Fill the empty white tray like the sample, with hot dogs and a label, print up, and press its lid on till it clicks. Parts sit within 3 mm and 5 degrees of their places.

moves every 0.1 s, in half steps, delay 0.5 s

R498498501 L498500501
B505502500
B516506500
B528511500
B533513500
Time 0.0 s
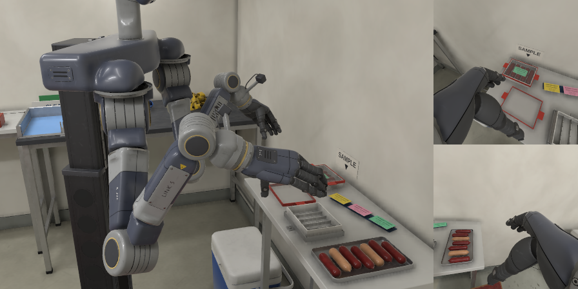C521 R534593437539585535591468475096t515488623i521606624m504606625r487607622l472604602e451625430 L543614581540584464450487415096t515512623i521394624m504394625r487393622l472396602e475627539

B528511500
B514506500
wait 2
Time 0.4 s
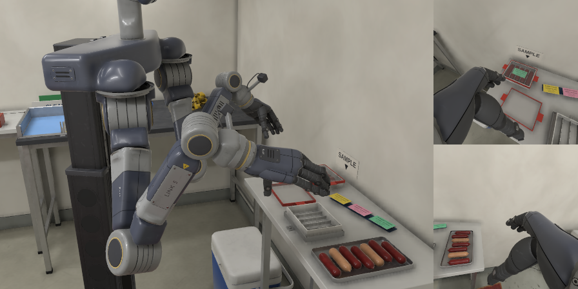C521 R539592438540585535591467475096t515488623i521606624m504606625r487607622l472604602e458625431 L548613582541584464450488415096t515512623i521394624m504394625r487393622l472396602e482627540

hold
R506502502 L506502502
hold
hold
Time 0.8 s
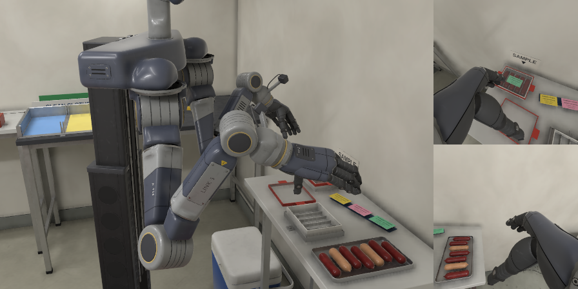C521 R551593441539585535592469475096t515488623i521606624m504606625r487607622l472604602e466625433 L559615585540584464450487415096t515512623i521394624m504394625r487393622l472396602e490627542

hold
hold
hold
hold
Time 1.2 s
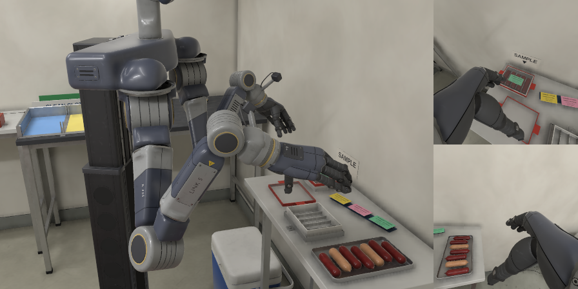C521 R548593440540585535591468475096t515488623i521606624m504606625r487607622l472604602e465625433 L556614584540584464450487415096t515512623i521394624m504394625r487393622l472396602e489627542

R501506502e502506501 L501508502e500506500
R501518502e502518501 L501520502e500518500
R499532502e500532500 L499532502e500532500
R497542503e499542504 L498544501e493544504
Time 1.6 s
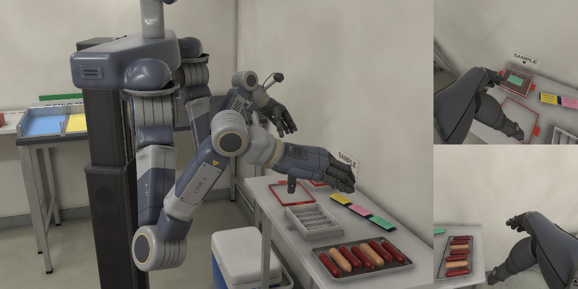C521 R548593441539585535591468475096t515488623i521606624m504606625r487607622l472604602e465625433 L557614584540584464450487415096t515512623i521394624m504394625r487393622l472396602e490627542

R498548501e497548510 L498550501e485550508
R498544501e498544506 L497544503e493544504
R498538501e500538500 L497538503e502538499
R497538503e501538498 L498540501e500540500
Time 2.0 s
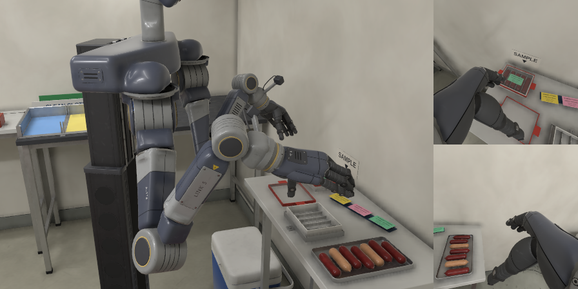C521 R549596441539585535591468475096t515488623i521606624m504606625r487607622l472604602e465627433 L557617584540584464450487415096t515512623i521394624m504394625r487393622l472396602e489629542

R499536502e501538496 L498538501e502540499
R499538502e502540499 L498538501e502540499
R498538501e502540499 L499538502e502540499
R497536503e501538498 L499538502e503538497
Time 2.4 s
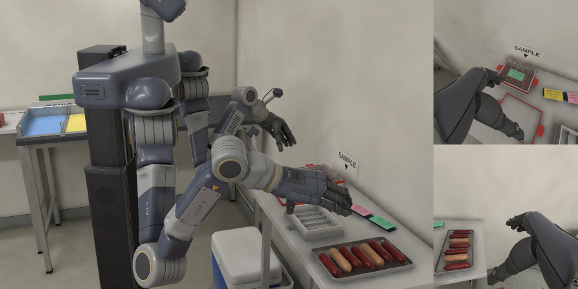C521 R549606441539585535591468475096t515488623i521606624m504606625r487607622l472604602e465637435 L557628584540584464450487415096t515512623i521394624m504394625r487393622l472396602e487639544

R497528503e503532490 L498530501e513532491
R499514502e505520489 L498516501e517520490
hold
hold
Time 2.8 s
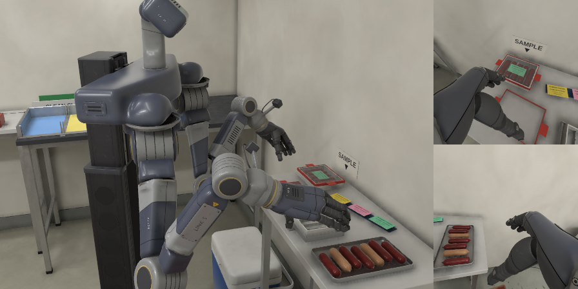C521 R549615441539585535591468475096t515488623i521606624m504606625r487607622l472604602e465646435 L557636584540584464450487415096t515512623i521394624m504394625r487393622l472396602e488648543

R497500503
hold
R498500501
Rm500498500
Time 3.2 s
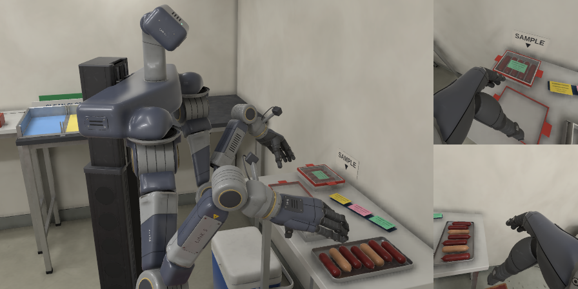C521 R549620441540585535591468475096t515488623i521606624m504606625r487607622l472604602e465653433 L557642584540584464450487415096t515512623i521394624m504394625r487393622l472396602e490654542

Ri498500500m500481499r500489501l500498501
Ri496500500m500456485r500458494l502476507
Ri495500500m502446462r502437467l506446496
Rm502461457r503451448l507440468
Ri498500500m502484471r502479458l505464455
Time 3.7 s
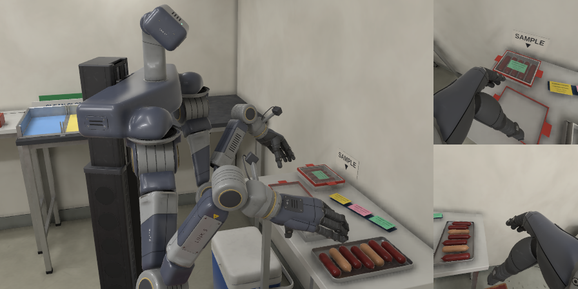C521 R549620441539585535591468475096t515488623i521606624m504606625r487607622l472604602e465652433 L557642584540584464450487415096t515512623i521394624m504394625r487393622l472396602e490654542

Rl501490466
Rm500499494l500501485
Rt500501500i500499500m500500495r500501495
R505502512493498502500t500509501i500491501l500501497 L492498512
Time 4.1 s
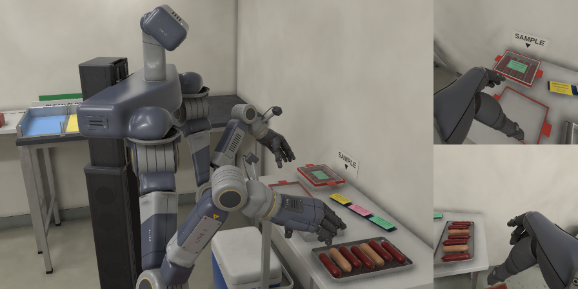C521 R549620441539585535591468475075t515488623i517605624m505552598r489548601l476560605e465652433 L557642584540584464450487415096t515512623i521394624m504394625r487393622l472396602e490654542

R516510525482496503500t500514501i500488501 L485494531
R526516539474496505500t500515501i500485501 L476490553
R532520547469494508500t500513500i500486500l501500500 L466484573
R534522549466492509500t500513500i500487500 L458482586
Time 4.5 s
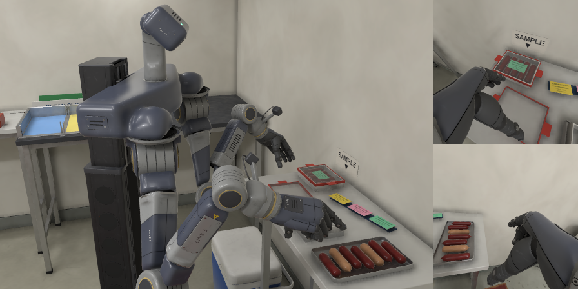C521 R549620441539585535591468475071t515488623i515605624m506543577r490539570l478538562e465652433 L557642584540584464450487415096t515512623i521394624m504394625r487393622l472396602e490654542

R534522549466492509500t500513500i500488500 L457482590e618462553
R530520546469494508500t500512500i500488500 L459482584e631422538
R524516538474496505500t500510500i500488500 L464484573e633384522
R522516533476496505500t500509500i500493500 L467486563e618372532
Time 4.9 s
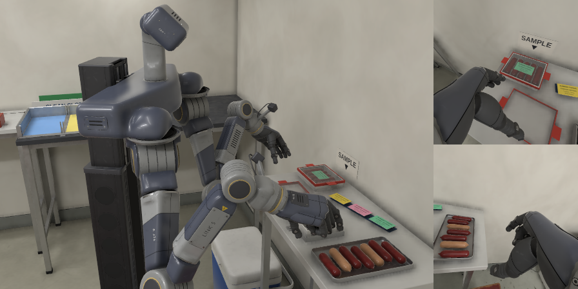C521 R553623446536590524593468482048t515503624i515589625m506544574r490540566l478539560e468652432 L553640593540584464450487415096t515512623i521394624m504394625r487393622l472396602e496653543

R525520536475494507500t500507500i500496500 L463486568e602368565
R531520544471494506500t500503500i500497500 L459484582e584368597
R532522547467494507500 L457482592e559380619
R532524549466492509500t501509498i501489498m500500498r500500499l500500499 L454482593e533402622
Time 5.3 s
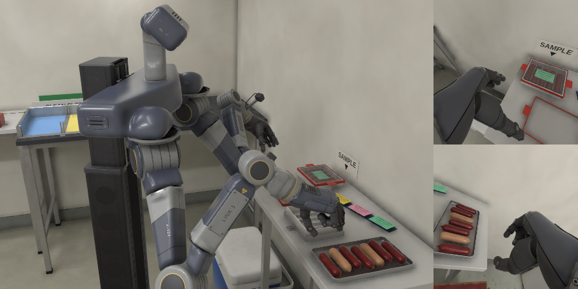C521 R561629456529596500596471496022t515520624i515571625m506544574r490540566l479539560e479647429 L544636613541584463450487415096t515512623i521394624m504394625r487393622l472396602e529635553

R532524549467492507500t500502500i500499500m501500500r500500501l500499500e560464509 L453480590e509420619
R532526547467494507500i499502500m500500501r500500501l500499500 L453480588e495420611
R533526545467492507500l500500501 L456480587e482412597
R533526545468492509500 L456480587e470410589
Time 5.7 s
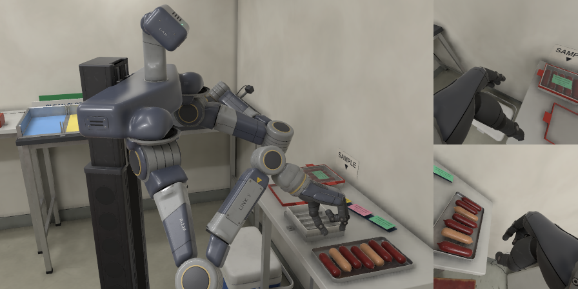C521 R566633463524595483597476505014t515526625i516567625m506544574r490540566l479539560e486643429 L537633627541584463450487415096t515512623i521394624m504394625r487393622l472396602e545613567

R535528546469494508500r500500499 L456480587e459414582
R537534546469494508500 L456480587e456448579
R542546541471494506500 L456480585e457486575
R550556537477494506500 L460480580e458514571
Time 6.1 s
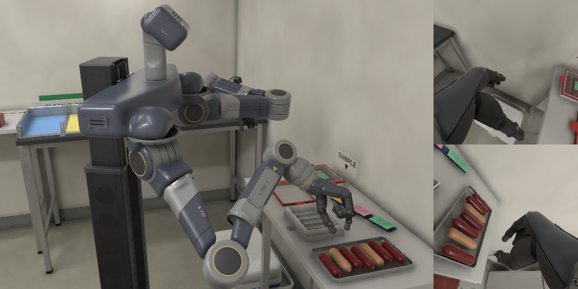C521 R575640474520588457598486517011t515529624i515565625m506544574r490540567l479539560e503634433 L525628650540584463449487415096t515512623i521394624m504394625r487393622l472396602e547588601

R542552527486496504500 L469484564e467526555
R528540512494498500500 L477490543e477520537
R514524502 L486492521
L493494504
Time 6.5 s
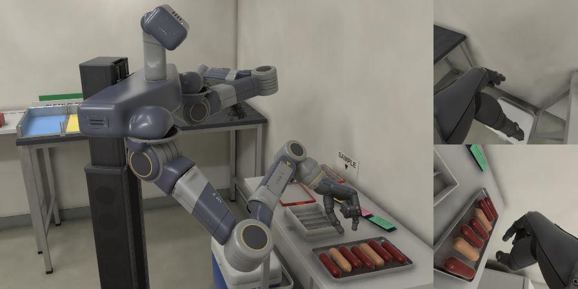C521 R582646483517578439597496522011t515528624i515565625m506544575r490540566l478539560e513629440 L517624667540584463449487415096t515512623i521394624m504394625r487393622l472396602e539576615

hold
R498498499
hold
hold
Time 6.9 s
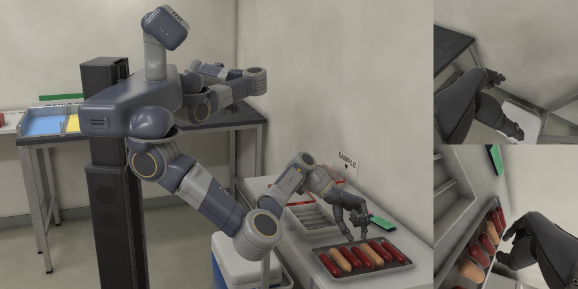C521 R591656488517572432597501525011t515528624i515565625m506544575r490540566l478539560e518628448 L511622680540584463450487415096t515512623i521394624m504394625r487393622l472396602e531579628

hold
L495498496
R497498497
hold
hold
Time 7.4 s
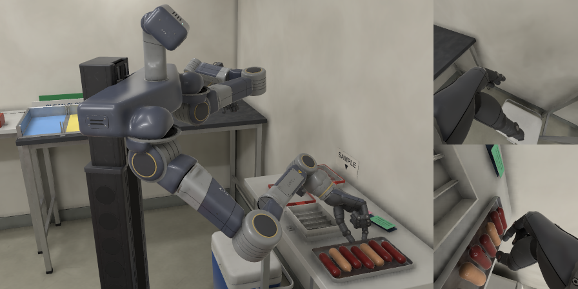C521 R591656488517572433597500525011t515528624i515565625m506544575r490540566l478539560e518629448 L511621680540584464450487415096t515512623i521394624m504394625r487393622l472396602e531579629

R498512499t500502500
R499524498t500504499i500498500m500500499l500500499
R499526498t500511497i501491498m500500497r500500498l500500498
R497522497t500503500i500498500m500500499r500501500l501500500
R497520497t501508498i501493498m500500499r500500499l501500499
